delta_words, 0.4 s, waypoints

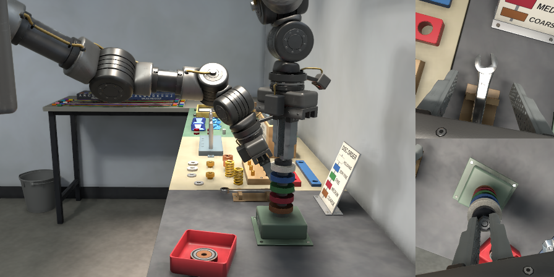R 149 216 798, 0 100 0, 65 0 -76, 14. L 165 337 985, 50 87 1, 2 0 -100, 67. Base. Camera 384, 0 23 97, 100 -1 0

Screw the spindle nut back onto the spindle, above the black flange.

R right 0 cw 56 close 14 L down 1 B500500500
